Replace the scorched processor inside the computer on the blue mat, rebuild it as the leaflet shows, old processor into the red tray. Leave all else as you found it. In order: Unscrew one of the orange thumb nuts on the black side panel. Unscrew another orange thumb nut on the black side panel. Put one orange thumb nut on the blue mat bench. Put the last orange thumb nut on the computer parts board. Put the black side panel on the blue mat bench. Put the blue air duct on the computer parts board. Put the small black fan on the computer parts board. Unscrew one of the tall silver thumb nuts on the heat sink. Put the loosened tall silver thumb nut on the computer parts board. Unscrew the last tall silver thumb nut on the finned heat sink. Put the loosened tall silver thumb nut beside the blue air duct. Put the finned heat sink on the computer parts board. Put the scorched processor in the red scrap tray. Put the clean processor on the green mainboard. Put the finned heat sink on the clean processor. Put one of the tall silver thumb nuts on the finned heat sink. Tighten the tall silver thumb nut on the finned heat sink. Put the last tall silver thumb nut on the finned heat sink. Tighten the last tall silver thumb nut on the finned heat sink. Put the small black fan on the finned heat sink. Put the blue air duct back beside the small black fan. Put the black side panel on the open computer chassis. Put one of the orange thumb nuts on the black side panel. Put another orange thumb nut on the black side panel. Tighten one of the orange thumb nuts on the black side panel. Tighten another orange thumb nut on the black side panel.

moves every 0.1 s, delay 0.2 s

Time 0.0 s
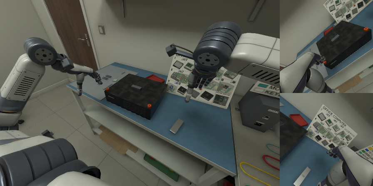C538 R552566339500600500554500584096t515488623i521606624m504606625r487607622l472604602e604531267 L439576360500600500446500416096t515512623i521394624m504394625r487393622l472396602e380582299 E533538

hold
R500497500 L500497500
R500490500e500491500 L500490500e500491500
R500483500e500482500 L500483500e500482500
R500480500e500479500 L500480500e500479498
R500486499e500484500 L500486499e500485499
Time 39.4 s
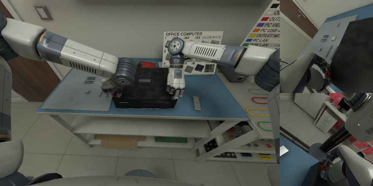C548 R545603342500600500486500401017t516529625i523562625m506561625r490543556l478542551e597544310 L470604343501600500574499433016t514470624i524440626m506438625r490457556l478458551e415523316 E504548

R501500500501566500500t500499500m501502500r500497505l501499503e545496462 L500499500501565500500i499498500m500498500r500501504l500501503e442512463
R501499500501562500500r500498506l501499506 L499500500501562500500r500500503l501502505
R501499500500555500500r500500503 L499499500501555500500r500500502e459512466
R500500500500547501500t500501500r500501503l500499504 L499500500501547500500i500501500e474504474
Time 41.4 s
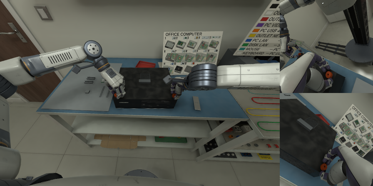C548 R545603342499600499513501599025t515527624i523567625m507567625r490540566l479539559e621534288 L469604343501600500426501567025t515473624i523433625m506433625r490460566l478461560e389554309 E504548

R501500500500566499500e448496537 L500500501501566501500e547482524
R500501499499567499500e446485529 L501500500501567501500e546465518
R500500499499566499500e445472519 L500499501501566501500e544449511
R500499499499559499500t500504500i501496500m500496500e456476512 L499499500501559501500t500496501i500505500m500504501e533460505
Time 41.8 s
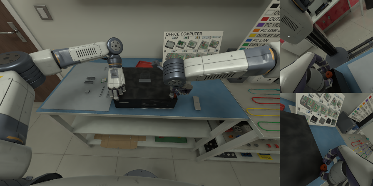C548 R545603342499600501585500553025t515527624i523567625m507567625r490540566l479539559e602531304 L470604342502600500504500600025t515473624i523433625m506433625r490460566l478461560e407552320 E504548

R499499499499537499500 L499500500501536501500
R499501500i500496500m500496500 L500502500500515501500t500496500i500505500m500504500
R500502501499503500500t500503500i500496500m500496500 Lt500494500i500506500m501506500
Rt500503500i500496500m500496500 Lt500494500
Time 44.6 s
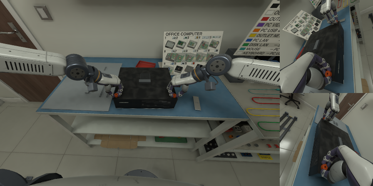C548 R545603342500600500406500534011t515533624i524559625m506559625r490543556l478542551e628541280 L469604342500600500418500442010t513467624i524441626m506441625r490457556l478458551e385520292 E504548

R500500499500463500500t501510497i499495498 L501500499500463501500e494528512
R500500499500457500500t501509498i499496499 L500500500501457500500t506485496e502527519
R500500499499451499500t501509497 L500500500501450500500
R500500499500445499500t501510497 L500499500500444501500
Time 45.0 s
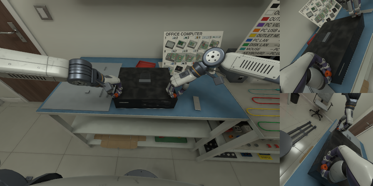C548 R545603342500600500401500490011t514533624i524559625m506559625r490543556l478542551e625546287 L469604342500600499451499413010t513466624i524441626m506440625r490457556l478458551e384524294 E504548

R500500499500438500500t501512496i499495498m500495498e459503539 L501500500500438501500e554486540
R501500499500436500500t501514496i499494498 L501500500500435501500
R500500499500434499500e454496533 L501499500500433501500e563491535
R500500500500433499500i499495498e455489528 L501499500499433502500
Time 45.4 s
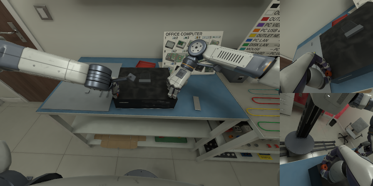C548 R545603342499600500435500424011t514532624i524558625m506558625r490543556l478542551e613549300 L469604342502600500525499403010t514466625i524441626m506441625r490457556l478458551e395525305 E504548

R500499500500444498500t501508498i499498499m500498499e463479519 L501499500499444502500t503491497i499506498m500503499
R500498500500469498500t500501500i499500500m500501500 L501498500500469502500t500499500i500501500m500501500
R500498499500500498500t499498500i500502500m500503500e497490500 L500498500500500501500t500502500i500498500m500498500
R501498499501533499500t499496500i500503500m500504500e517497490 L500499500500533501500t500504500i500496500m500496500
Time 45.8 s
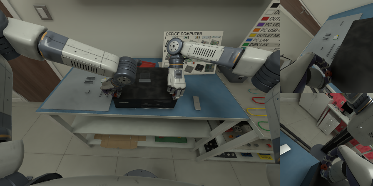C548 R545603342499600500509500400012t515532624i524559625m506558625r490543556l478542551e596546310 L469604342501600500587499451011t514466625i524440626m506441625r490457556l478458551e415523316 E504548

R501499500501556499500t499495499i500507499m500507500r500499502l500499501 L500499500500556500500t501507499i500491499m500492499r500501502l500501501
R501499500501566500500t500495499i500507500r500498504l500499503e542501473 L500499500500565500500t501507499i499493499m500491500r500502504l501502503e447502473
R500500500500566500500t500498500i500505500r500499503l501498506 L499499500500565500500t501504499i499496499m500495500r500503505l501502506
R501500501501566500500t500500501i500501501m500502501r500499506e545495462 L499500500501565500500t500501500m500500501r500501506l500501504e442512462
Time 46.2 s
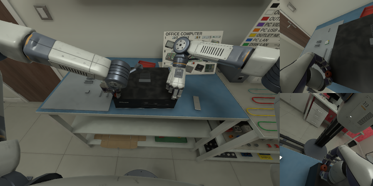C548 R545603342501600500464500407022t515527624i523564625m506564625r490542557l478541551e600544308 L470603343501600500555499417022t514472624i524434626m506435625r490458557l478459552e410523314 E504548

R501500500501561501500r500499505l500499502 L499500499501561500500t500499500i500501500r500501504
R501499500501554501500t500501500r500500504l500500502e534492463 L499499499501554500500r500500504l500500502e461510466
R500500500501547501500r500500502 L499500500500546500500e475504475
R500500501501543500500r500500502l501499502 L500500501500542499500r500500502
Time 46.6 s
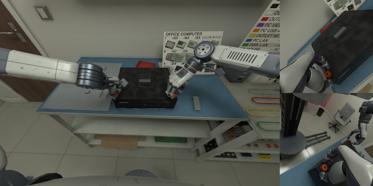C548 R545603342501600500406501466026t515526625i523567626m506567626r490540563l478539556e617543295 L470603342500600500474500403027t515474624i523433625m506433626r490460563l478460556e388527301 E504548

R500500500501539501500l500500502 L500500502500538499500l500500502
R500500500500537501500l500500502e510484480 L499500502500536499500r500500501e490515494
R500499500500536501500r500500501 L500499502501535499500e490528500
R500499500500534500500 L500500501500535499500l501501501e491537504
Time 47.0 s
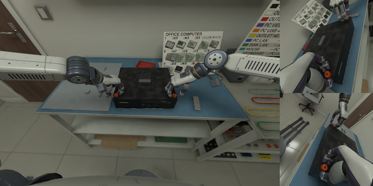C548 R545603342500600500402500522025t515526624i523566626m506567626r490540565l478539559e625539284 L470604342500600500427500432026t515474624i524433625m506433626r490460565l478460559e381528293 E504548

R499499500501533500500 L499500500500534500500e496537508
R500501500500532500500e495480495 L499501500500533500500e500534510
R500500499500532500500e499494499 L500500500501532500500e505531512
R500501499499535500500e502511504 L500501500500535500500e509530517
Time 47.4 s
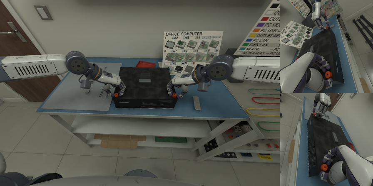C548 R545603342500600500422500563025t515526624i523566626m506567626r490540566l478539560e626529279 L470603342500600500404500472026t515474624i524433625m506433626r490460566l479461560e378540294 E504548

R500500501500539500500e502522510 L500501500500539500500
R501500502501543500500e498524516 L500501501500543500500
R500500502501549500500 L501500501500548500500
R500500501500555500500 L501500500500555501500
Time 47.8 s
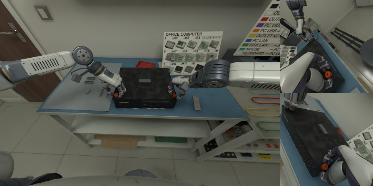C548 R545603342500600499461501592025t515526624i523566626m506567626r490540566l478539560e626531280 L469603342500600500402500521026t515474624i524433625m506433626r490460566l479461560e381552300 E504548

R499500500500561499500e456488545 L500501500500560501500e543503536
R500500501500565499500 L500501501501564501500e546495532
R500500501500566499500e446491543 L500501501501565501500e548491529
R500500500499566499500e448496537 L500500500501567501500e547482524
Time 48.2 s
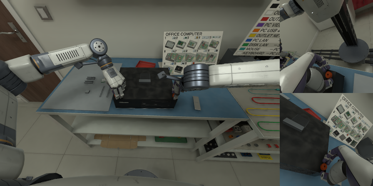C548 R545603342499600500535500594025t515526624i523566626m506567626r490540566l478539560e617533292 L469603342501600500443500582026t515474624i524433625m506433626r490460566l479461560e394554312 E504548

R499500499499566499500e446483528 L501499500500566501500e546463517
R499500498499566499500e446473518 L500499500501566502500e543451510
R500499499499557499500t500505500i500494500m500494500e458477511 L499499501501556502500t500496500i500504500m500506499e532462505
R500500499499534499500 L499501500501534501500
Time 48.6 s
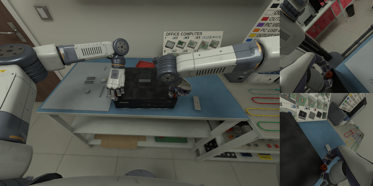C548 R545603342500600501595500531025t515526624i523566626m506567626r490540566l478539560e597529306 L470603342501600500529500596026t515474624i524433625m506433626r490460566l479461560e412547322 E504548

R500501500499513500500t500505500i500493500m500494500 Li500504500m500505500
Rt500504500i500494499m500494499 L499502501t500497500i500504500m500504500
Rt501503499i500497499m500498499 Lt500497500i500504500m500504500
R500500500500500500500t501509497i499495498m500497498r500500498l501500498 Lt500497500i500504500m500504500
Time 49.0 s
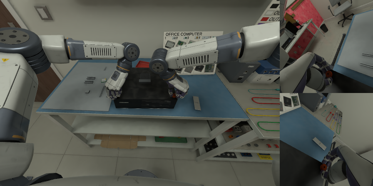C548 R545603342500600500599500490015t515530625i524561626m506561626r490540566l478539560e586524309 L470604342501600500565499576017t515470624i524437625m506439625r490460566l479461560e420538323 E504548

Rt502514495i499493497m500496497r500500497 Lt500501500i500505500m500499500
R500501501500498500500l501501497 L500501500500498500500t500496499i500501500m500502499l500500499
R500500501500480500500t502513496i499492497m499495498r500500497 L500501500499480500500t501490497i499503498m500504497r500500497l500500498e496502499
R501500501500456500500r500500497l501500498 L501501500499456500500t501489497m500505498l501500497
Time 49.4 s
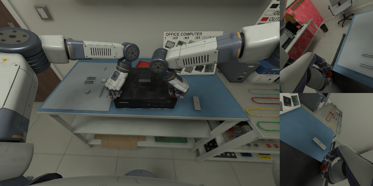C548 R545603342500600500599500490012t515532624i524560625m507558624r490540564l479539558e586524310 L469604343500600500565499576015t515470624i524441626m506440626r490460566l479461560e420538323 E504548

R501500501500440500500r500500497l500500498e528489481 L500500500499439501500t501492498i499502499m500503499r500500497e474505492
R500499501500435500500r500500497l500500498 L500500500500434500500t502491498i499503499m500503499r500500497l501499497
R500499501500434500500e545496470 L500499500500434500500t502490497i499504499m500504498r500500497e458500481
R500500500500433500500t501513496i498493498r500501497l500501498 L500500499500434500500t502489497m500505498r500500497l500500498
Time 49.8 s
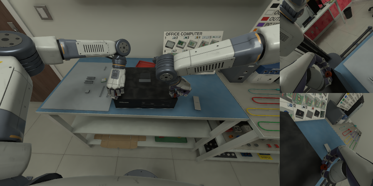C548 R546603342500600500588500547010t515532624i524559625m505557624r490540561l479540555e592522306 L470604343500600500511500599012t514468624i524441625m506442625r490460563l479461557e415539322 E504548

R500500500500435500500e553509460 L500499499500435500500t502487496i499505498r500500497l500500498e452496471
R500500500500436501500 L500500499500436499500m500505498l500500498
R499499500500443501500m501497499r499501498l500501498e539512463 L500499499500443499500r500499497l500499498e461492467
R499500500500451501500e525505471 L500499499500451499500l500499498
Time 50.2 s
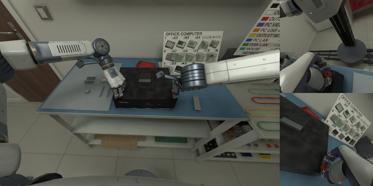C548 R545603342501600499518500598010t515532624i524559625m505557624r490541558l479541553e611523293 L469604343499600500429499570011t514468624i523441625m506442625r491460560l479461554e398539313 E504548

R499500500500457500500 L500499499501457499500
R499500500500460500500 L500499499501461499500t504487497m499506498r499499499l500499499e483486477
R499500500500463501500 L501499499501463500500
R499500500500465501500e512523497 L501499499500465500500
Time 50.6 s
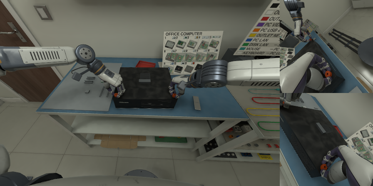C548 R545603342501600499453501589011t515533624i524559625m506558624r490542556l478542551e622525281 L469604343500600499401500511011t514468624i523441624m506442625r491459557l479459552e385536301 E504548

R499500500500466501500e513536501 L501499499500466500500t503488496r500499499l500499499
R499500500500468500500e510540505 L501500499501469500500
R499499500500470500500e505537508 L501500499501471500500e513464492
R499499500500471500500e501534510 L500499498501472500500e513472495
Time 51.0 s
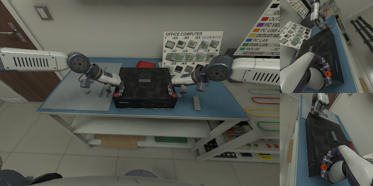C548 R545603342500600500418500558011t515532624i524559625m506557624r490542556l478542551e626533279 L469604343500600499407499464011t515468624i523441624m506442625r490458556l478458551e382528295 E504548

R499500500500471500500e498530512 L500500498500473501500e507487498
R499500499500471500500e494528514 L501500498500473501500e500503502
R499500499500467500500e489526519 L501501498500468501500e494520508
R499500499499461499500 L501500499501460500500e496530515
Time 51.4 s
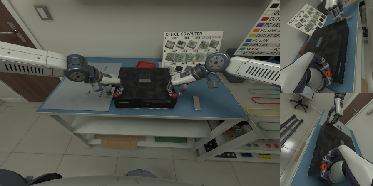C548 R545603343500600500403500522011t516532624i524559625m506557624r490542556l478542551e627546283 L469604343500600499427499432011t515467624i523441625m505442625r490458556l478458551e386517292 E504548

R499500499499455499500 L501499500501455500500e504533523
R500500499500448499500 L501499500501448501500e519522532
R500501499499442500500 L501499500500443501500
R500501499499437499500e456498539 L502499500501438501500e554491540
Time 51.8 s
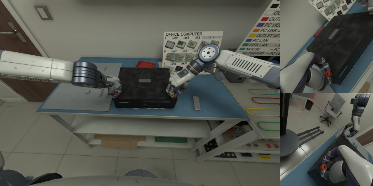C548 R545603342500600500405500469011t515532624i524559625m506557624r490542556l478542551e622553291 L469604343500600499473499404011t516467624i523440625m505442625r490458556l478458551e385527297 E504548

R500500499499434499500t500513496r500501499 L501500500501435501500t500488496r500499500e562487538
R500499499500433499500e454486531 L501500500500434502500e563487532
R500500499500432499500e455469525 L501499500500433502500
R500500499500432498500e456453518 L501499500500433502500e549496519
